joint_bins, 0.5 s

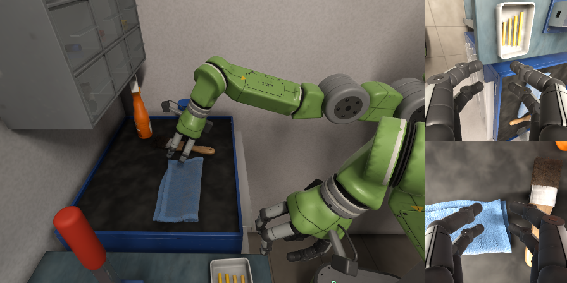R joints -10 49 33 24 150 96 -116, 784 -76 64, 43 7 -90, 13 -99 -2, 38, tips 18 -27 147, 18 27 147, -18 27 147, -18 -27 147. L joints -5 -24 80 84 111 155 -52, 499 171 95, 41 0 -91, 90 19 40, 38, tips 18 27 147, 18 -27 147, -18 -27 146, -18 27 147. Torso joints 640. Camera 561 414 502, 18 -77 -61, -98 -22 -1

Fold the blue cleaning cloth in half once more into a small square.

129 128 127 127 131 127 120 75 128 128 128 128 128 128 128 128 128 128 128 128 128 128 128 128 128 128 128 76 128 128 128 128 128 128 128 128 128 128 128 128 128
